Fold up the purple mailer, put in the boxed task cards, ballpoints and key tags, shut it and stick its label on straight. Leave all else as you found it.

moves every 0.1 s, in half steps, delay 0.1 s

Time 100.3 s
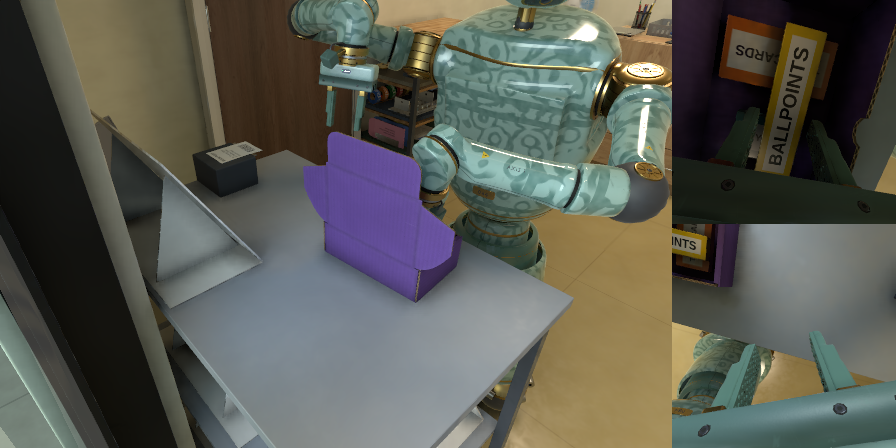C534 R506589475491599490405494530049e483546547 L534627419481597517567500574048e614583396

R486476452487460484500 L502412500
R483474444485454480500 L507400493
R485476442483452482500 L516406485502496500500
R483476444483452482500 L528414473508478497500
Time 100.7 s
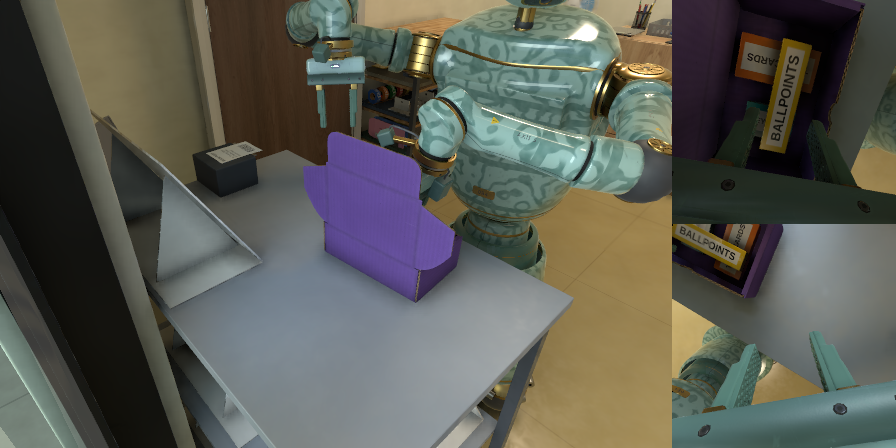C534 R503585465507598480400507502049e482551544 L535609418481597517567500574048e614574395

R481478446483454482497 L541424463513462494500
R477482445482454489500 L549432454515454494500
R474486441481454495495 L555436449517454493500
R468492440480454501500 L558438446517454493500
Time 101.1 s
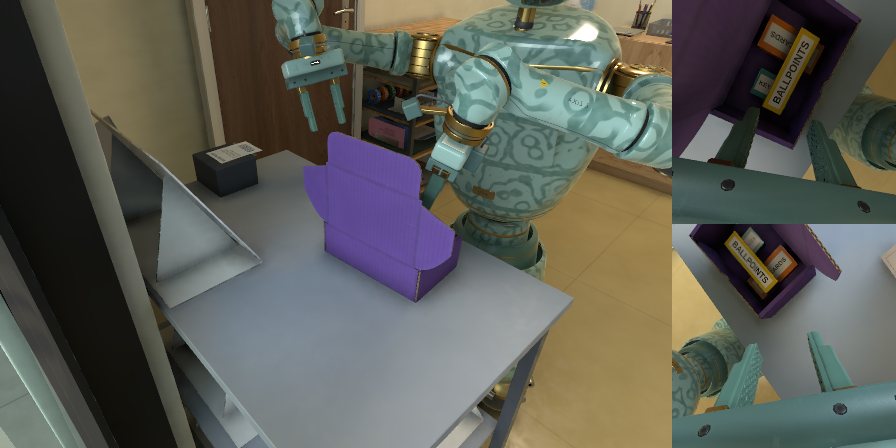C534 R498580452526593474408516465041e482556535 L544593409478595520542490590048e623562391

R462496441477454508494 L556438444517454493500
R460498442475454510500 L552440445515452494500
R463500447477458510500 L543444451515456495500
R479502469485474506500 L524452460513472504500
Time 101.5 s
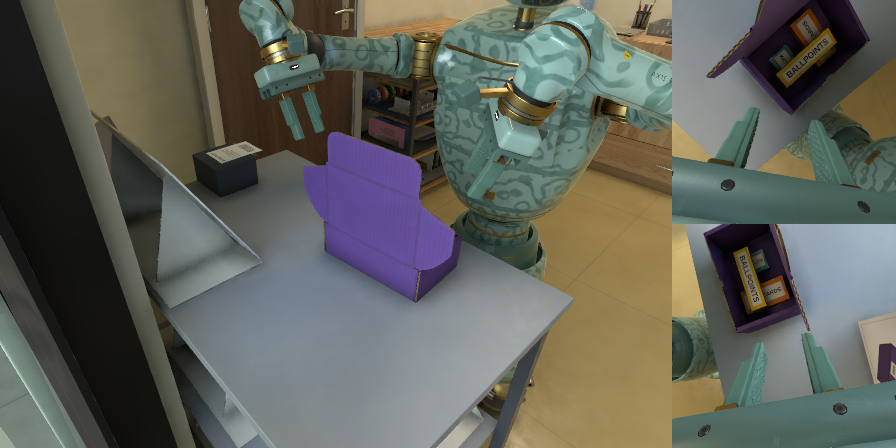C534 R490580439534589469426505433035e484560522 L556579397474593524507477597048e637553389

R492500491 L505464467508490513497
R498498500 L493474479504510526500
L486480486502524536500
L479484485500530538500
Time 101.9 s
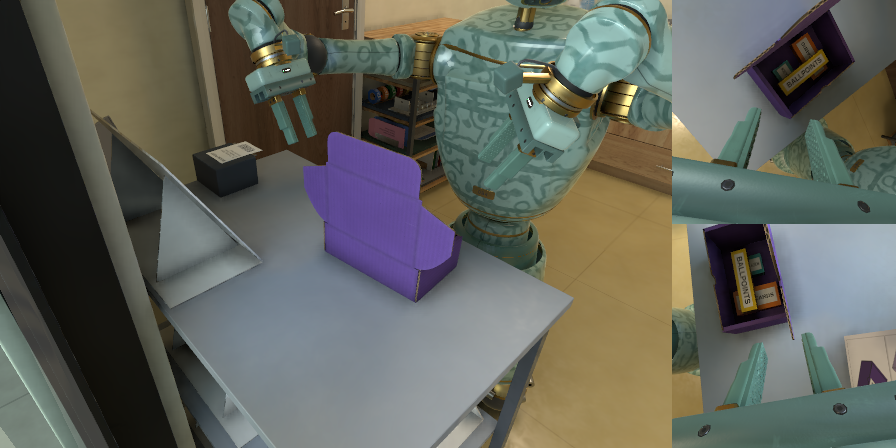C534 R488580437534588468431500427035e485562518 L556572391460587529509472596045e642553388

L476486488498532541500
L470488491498532541500
L468488491498530541497
L466488491500530540500
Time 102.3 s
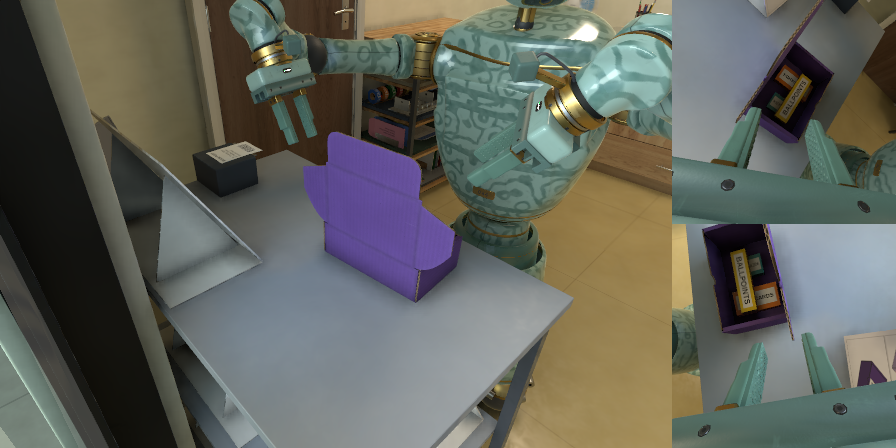C534 R488580436534588468431500427035e485562518 L551569388445573541540480590045e642562387

L466488491500530540500
L466490491498530541500
L468490491498528537500
L481494495500516522500
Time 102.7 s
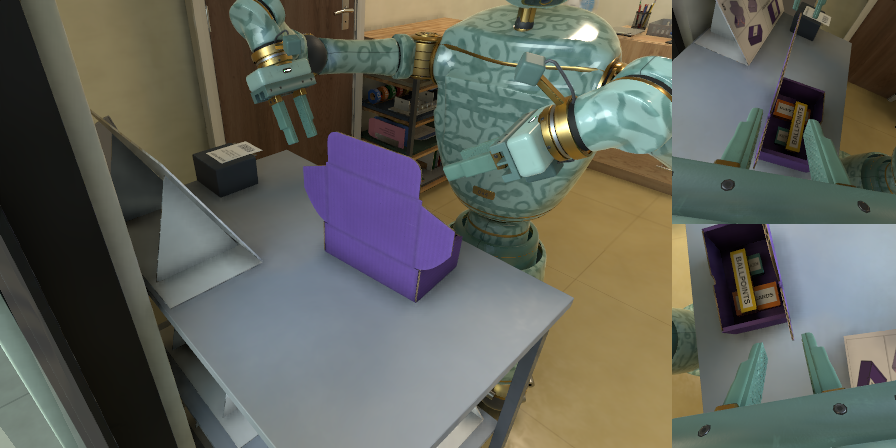C534 R488580436534588468431500427035e485562518 L543567386437554555563496577042e635569388

L494498501499506508497
L502498502500500502497
L502498502
hold
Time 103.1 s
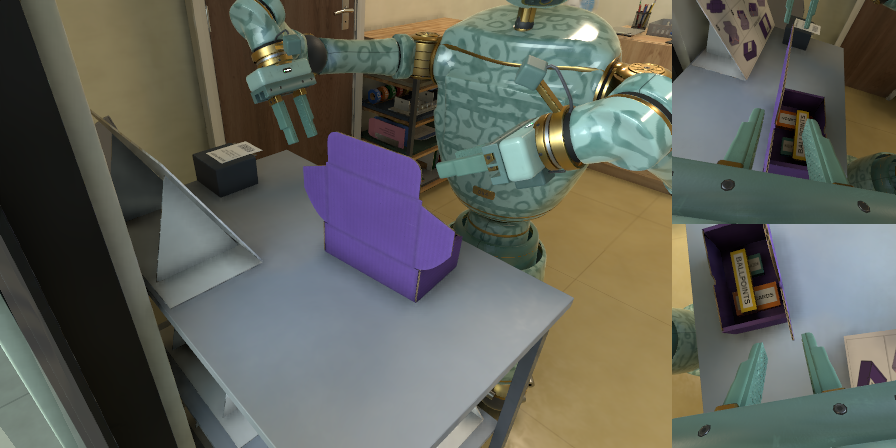C534 R488580436534588468431500427035e485562518 L541566385436550558567500574039e631571389

hold
R511524490500500500497 L481514519500500498497
R517548481502500500496 L461530537500500498493
R517552479502500498500 L455534538502500498500
R515544481 L461530535
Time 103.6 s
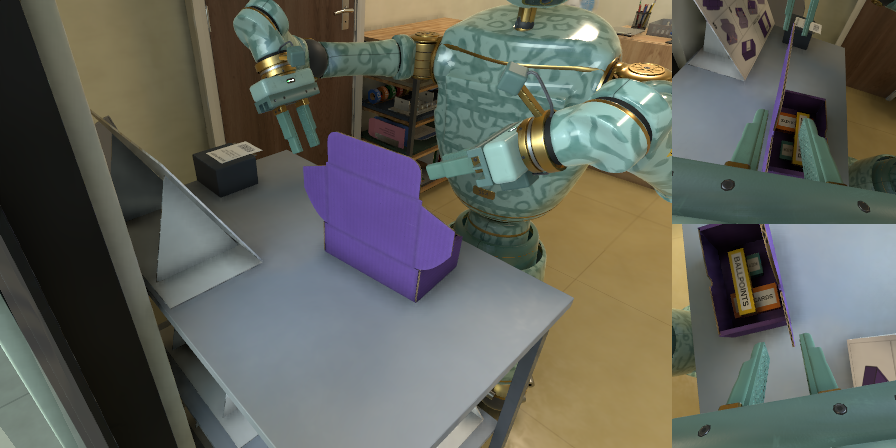C534 R489585434534589468431501427031e486565517 L537569389436550558567500574032e629573389

R514534486 L470522529
R511526490500502500484 L477516522500500500483
R505514493 L488508512
R502504498500500500485 L497502505500500500485
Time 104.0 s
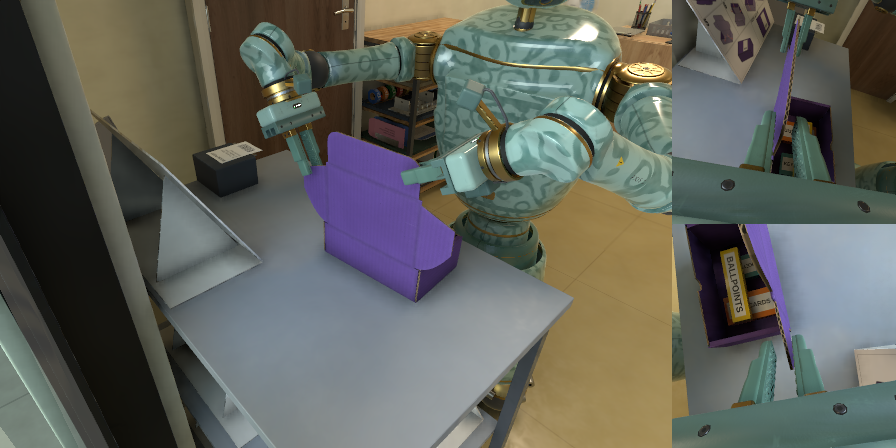C534 R492594431535588468431502428015e486570515 L529575395437550559567499574015e624577391

R502498502
L504498501498500502500
L507498505486500514500
L509500507470498527500
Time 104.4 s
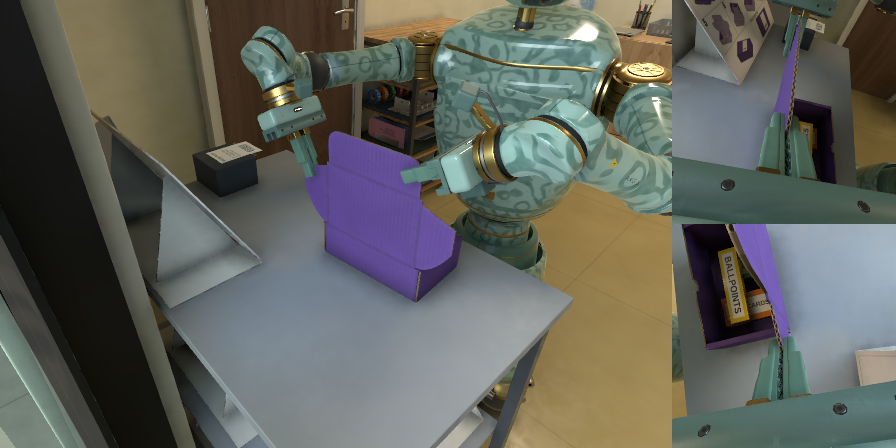C534 R492595430535588468431502428002e486570514 L529576396436550558567501574002e626578391

L511500508465500534500
L511502508463500534500e546534497
L509502509463500534500
L509504507463500534500
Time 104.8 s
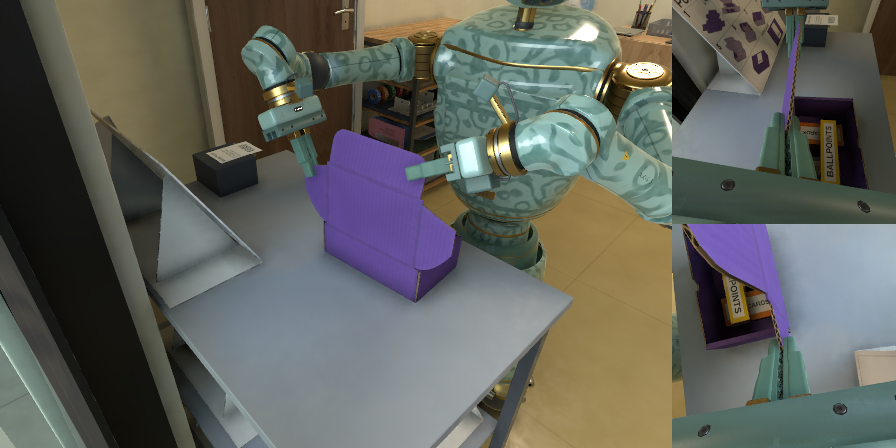C534 R492595430534588468431501428002e486570515 L531576398425548546564532570002e633584390

L509504507463500534500
L509506507463498534500
L509506505463498534500
L509506505463498534500
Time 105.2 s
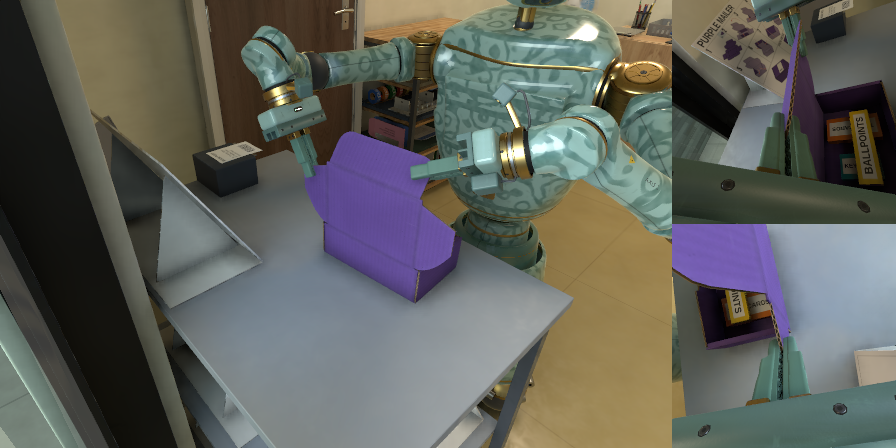C534 R492595430534588468431501428002e486570515 L532578400414538534552565556002e641594392

L509508503463498534500
L509508503463498534500
L506508501463498534500
L506510499463498534500
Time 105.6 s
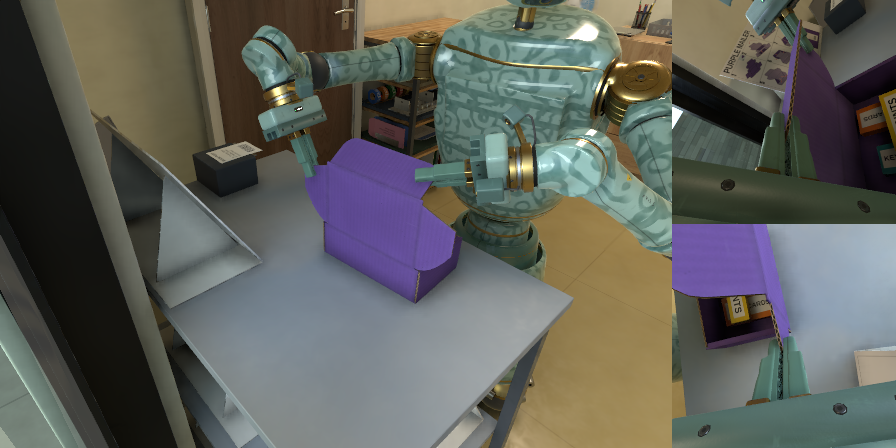C534 R493594430534588468431501428002e486570514 L533580401406524526532588534002e646605396

L504510499463496534500
L504510499463496536500
L504510497463496534500
L503510495467496532500
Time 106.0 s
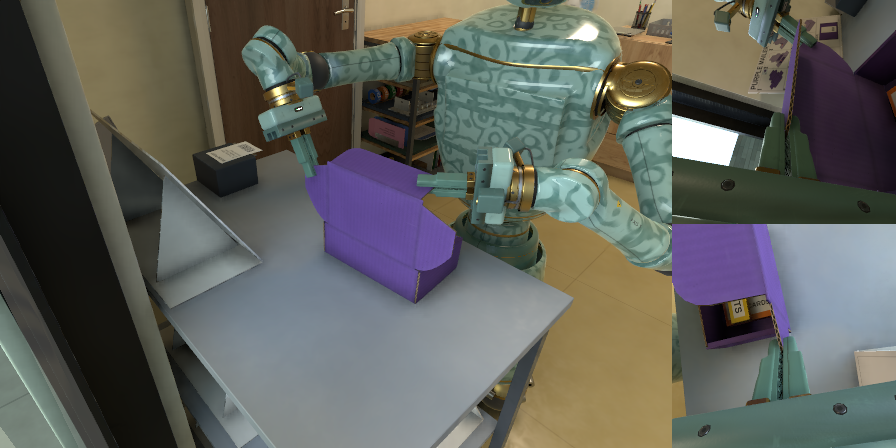C534 R493594430534588468431501428002e486570514 L534583402403506523508599507002e648616404

L501504496479496522500
L501500496
hold
hold
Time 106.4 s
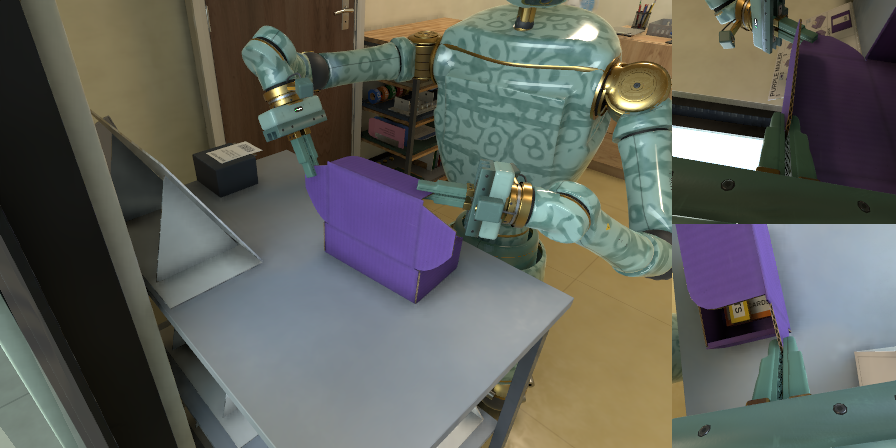C534 R493594430534588468431501428002e486570514 L534584402403495523493599491002e648623409

L502490498516496487510
L502484498532496473516
L505482495538498470500
L508486497537500468509
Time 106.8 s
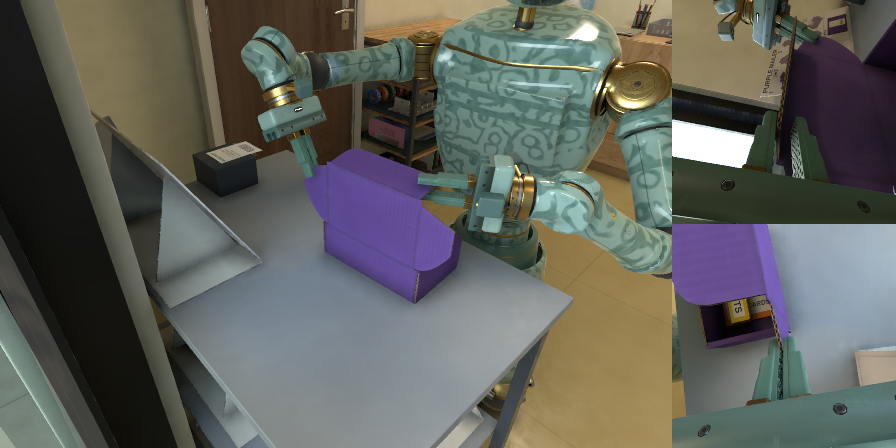C534 R492595430534588468431501428002e486570515 L534583401402503522503600502018e649618405

L509484494537500466500
L513482494537500466508
L519478491537500468500
L528476485535500468500
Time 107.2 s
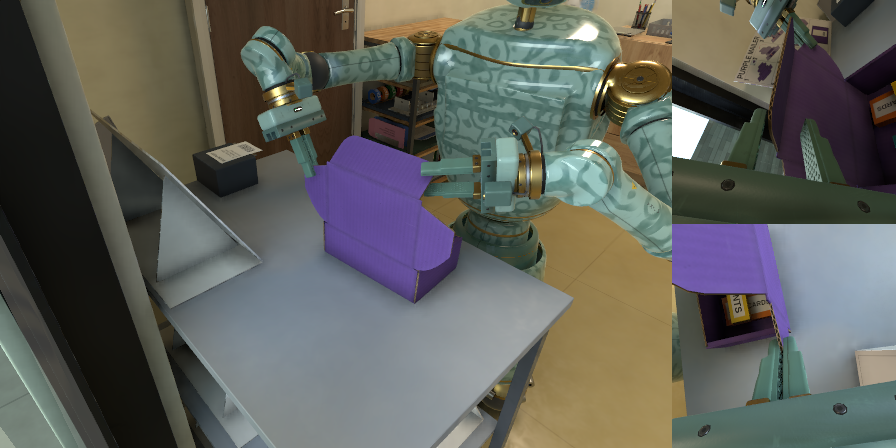C534 R492595430535588469431501428002e486570515 L536579400405521524528591531035e650605396

L549470474534502470500
L561468464530500471500
L545480466521496464500
L518496475513494457500
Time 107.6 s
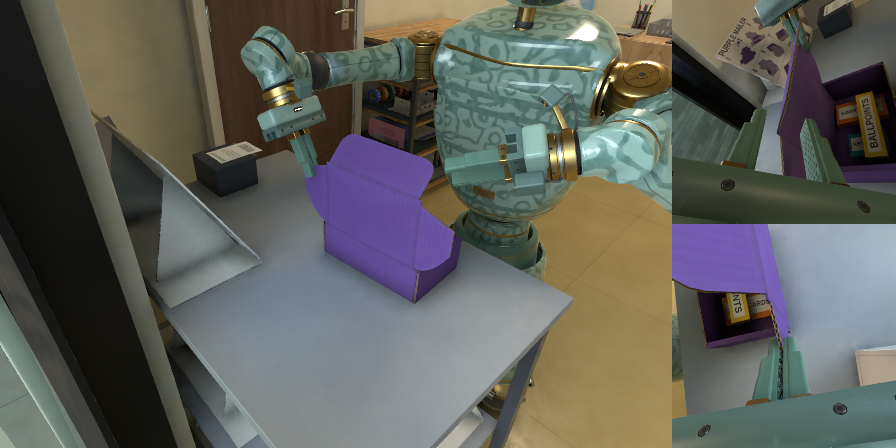C534 R492595430535588469431502428002e486570514 L546573394412535531547571552035e654592391

L503506479511492454500
L499512480511490452500
L499514478511488452500
L498514476511488452500
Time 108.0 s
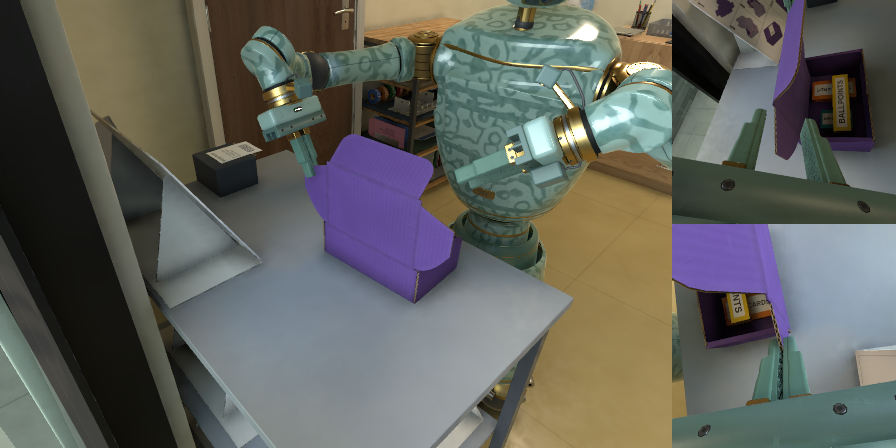C534 R492595430535588469431502428002e486570515 L548574388426561531564546562035e649578387

L498514476509490452500
L498516476509490454500
L496516476511490454500
L497514478509490456500
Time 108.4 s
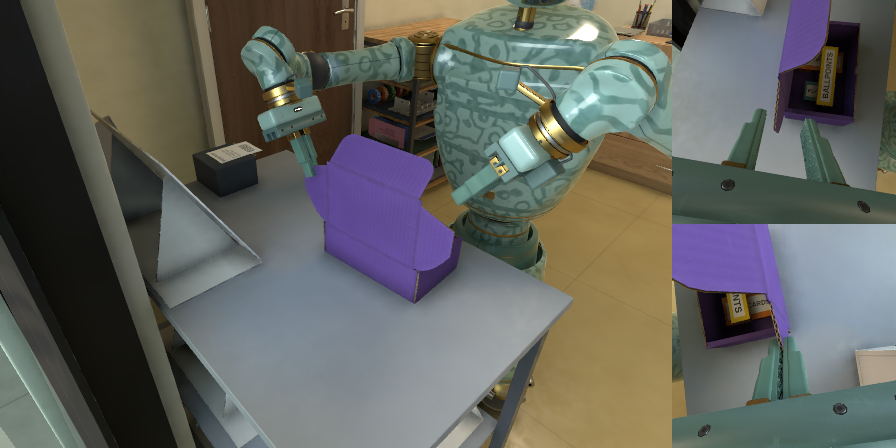C534 R492595430535588469431502428002e486570515 L548578382450581531569516570035e636565388

L500506488504494473500
hold
L502500500
hold
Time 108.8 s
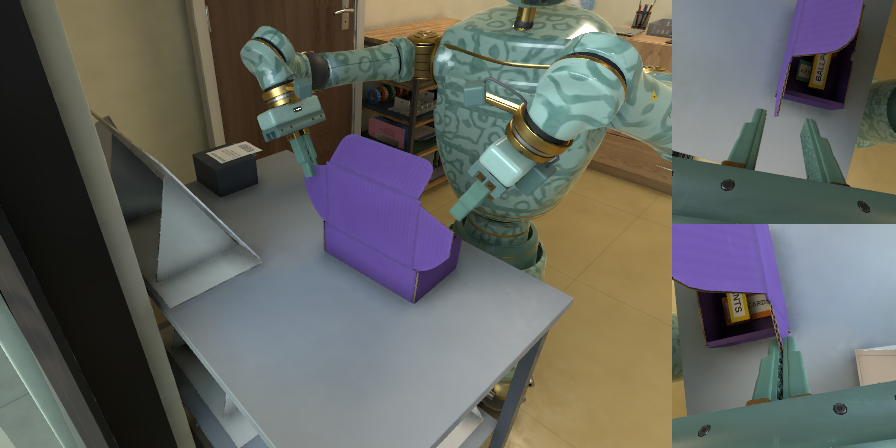C534 R492595430535588469431502428002e486570514 L547580379466588533567498574035e626558391

L499504504500500500493
L488532514500496500500
L477560522498494500492
L477560522498494500500
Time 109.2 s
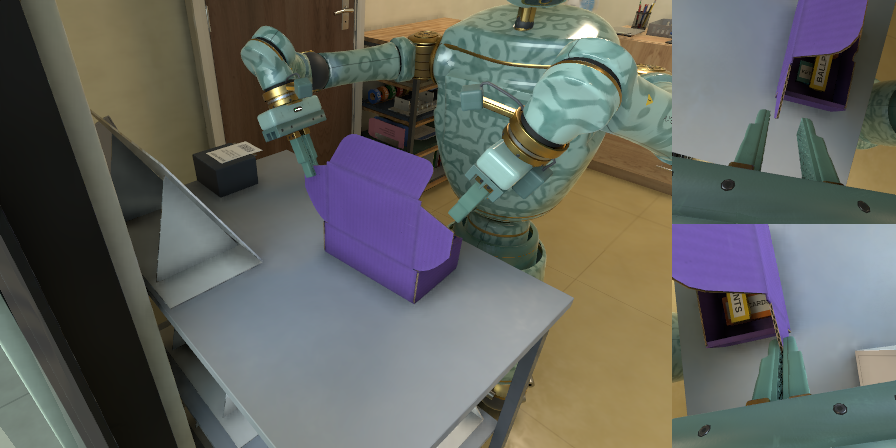C534 R492595430535588469431501428002e486570515 L545585381466588532566498575026e626563390

L482544517500496500487
L491522509
L499506504500500500488
hold
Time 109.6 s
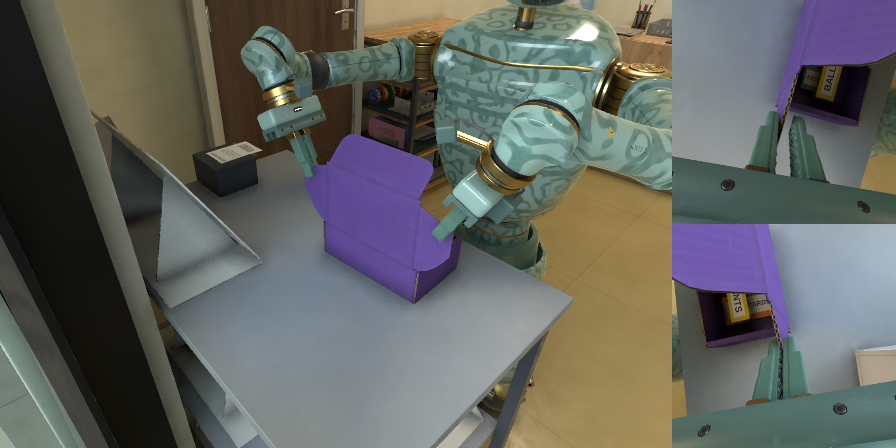C534 R492595430535588469431502428002e486570514 L542593384465588531564498577013e626567390

R502498502500504500500 L502496502500496500500
R505498505500520500500 L503496506500480500500
R509498509500538500500 L506496511500462500500
R514496510500546500500 L508496515500454500500
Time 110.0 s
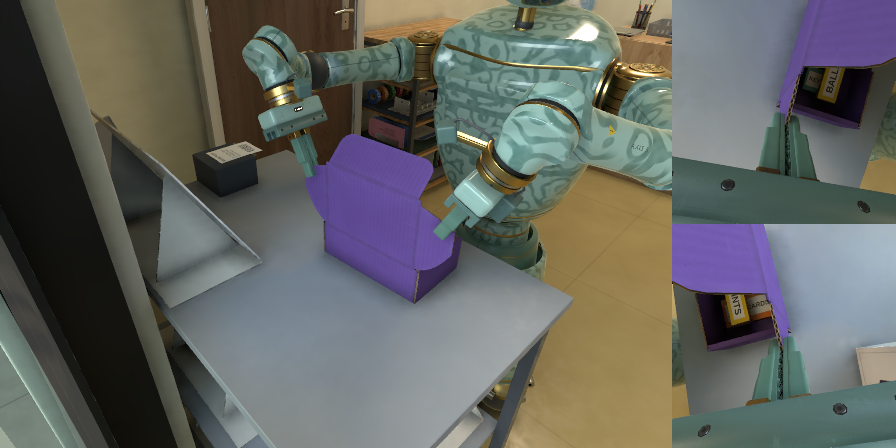C534 R493595431533588466426502433002e486570516 L542593384463589528559499581002e628567390

R513496508500548500500 L508496515500454500500
R513498506500548500500 L504498514502454498500
R513498506502546500500 L504498514502454498500
R515498506502546500500 L504498514500454498500
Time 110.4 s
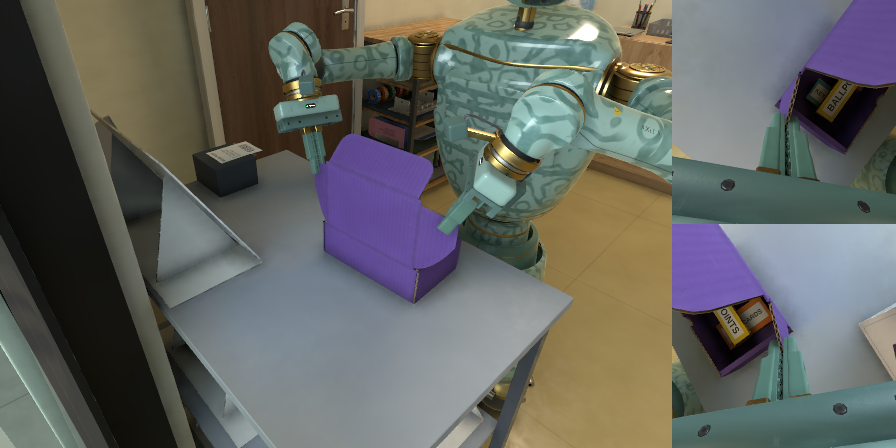C534 R496594432516589456405501468002e483569525 L543593387455589511522499597002e637566387

R515498504500548500500 L502498514500456498500
R512498502500548500500 L500498514502456498500
R512498500502546500500 L500498514502454498500
R514498500502546502500 L500498512500454498500
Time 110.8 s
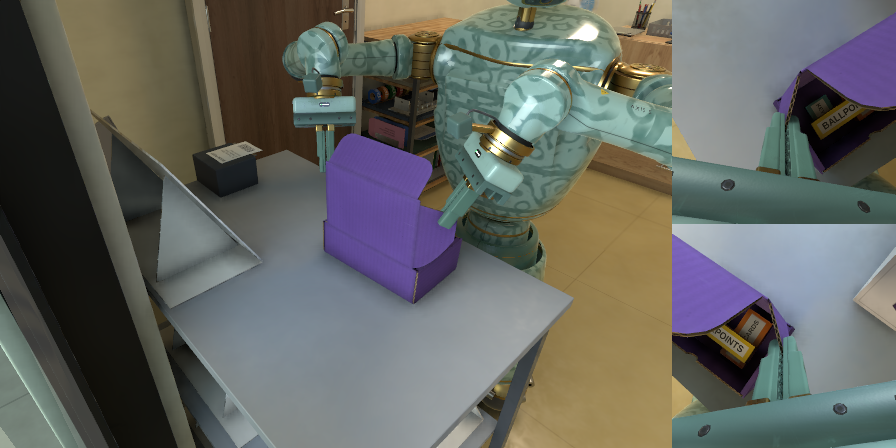C534 R499594433499589454400501504002e483565525 L543593390454589495488499599002e638561388

R514498500500548502500 L498498512500454498500
R512498498500548500500 L498498512500452498500
R512498496500548500500 L498498512502452498500
R512498496500550500500 L496498511502454498500
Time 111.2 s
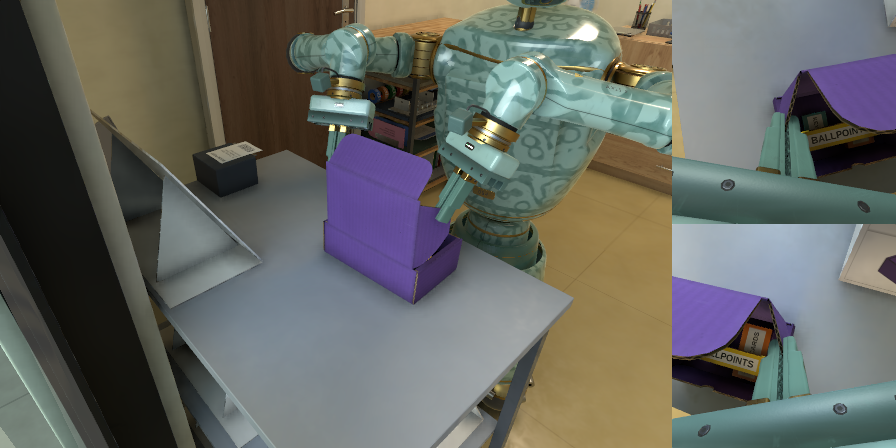C534 R502594432485589457406501535002e484560522 L543593393458589480457500591002e635557389

R510498496500550500500 L495500509500454498500
R510498496500548502500 L497500509500452500500
R510500498498546502500 L500502510498454502500
R511506508486532512500 L510506513486472512500
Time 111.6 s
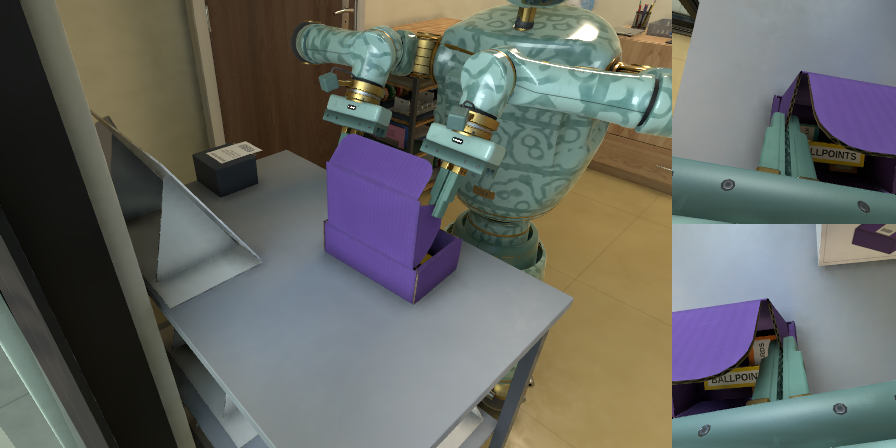C534 R504594431470589466425500566002e488553514 L541593395467589467429500571002e627550392

R515512520474514524500 L521512517474488524500
R518516525469506531500e492510511 L527518520469496531500
R519522527467506532500e494516503 L527522520469496531500
R516526526467504532500e501518492 L525526518469496531500
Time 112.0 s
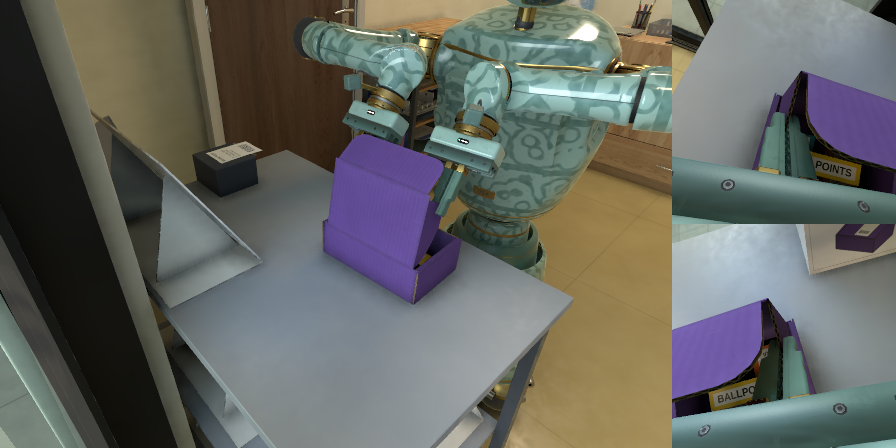C534 R509597434450573453434502575002e488552513 L544596400455572447422498563002e629550391

R514526524468504529500e503522483 L523524517470496529500
R509516517481504519500e504516485 L516514510483496519500
R501508508e503508491
R496502503498504500500e498500500
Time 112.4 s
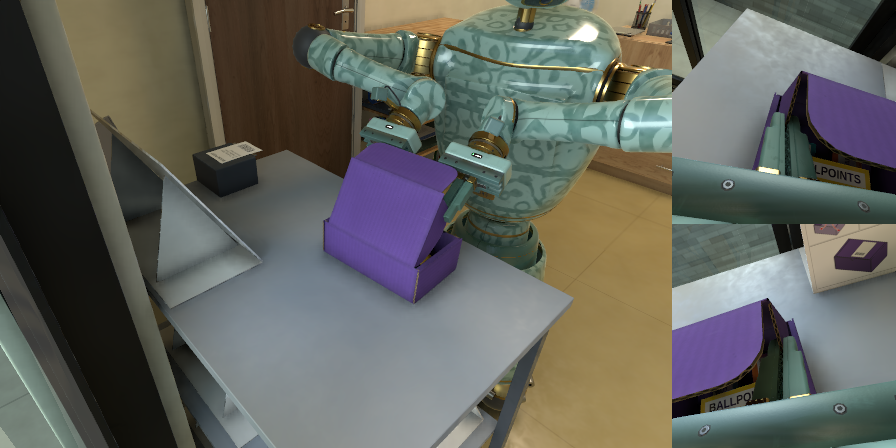C534 R512601437439553442433505574002e489555511 L547600404445553436423496563002e628554391

R496504503
L504500497
R496502503500502500514
R492502501503494504500
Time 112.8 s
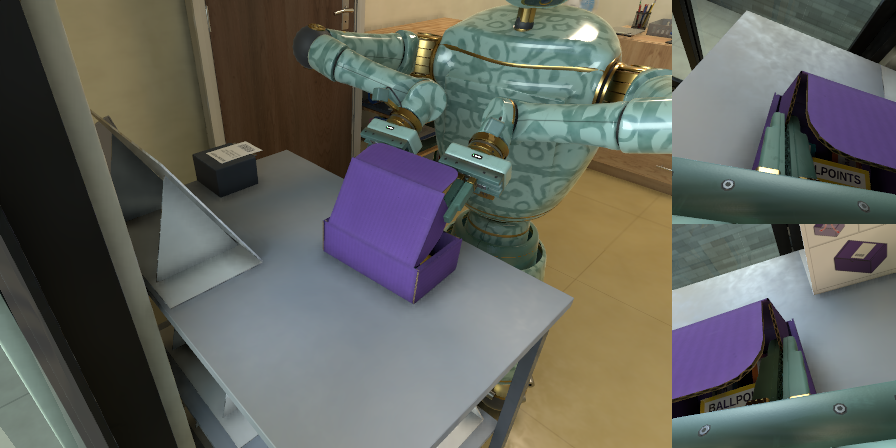C534 R512601437439553442433505574002e489555511 L547600404444552435423496563002e628554391

R490498504505490505508
R502476524508490499500
R510452547515492492500
R501444546525486492500
